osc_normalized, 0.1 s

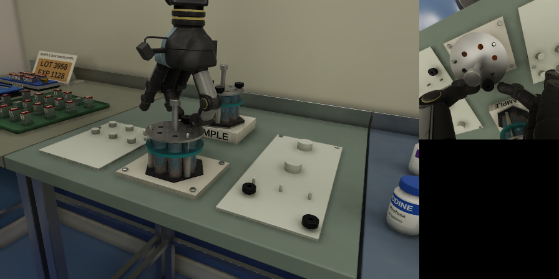R 460 -297 93, 0 0 -100, 62 78 0, 32, tips 0 -30 158, 30 116 164, 0 26 160, -30 111 168. Camera -119 -462 295, 91 18 -37, 21 -98 4

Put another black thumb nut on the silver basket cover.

[0.000, 0.000, 0.000, 0.000, 0.000, 0.000, 0.58, 0.000, 0.000, 0.006, 0.000, 0.007, -0.004, 0.000, 0.000, 0.000, 0.000, 0.000, 0.000]
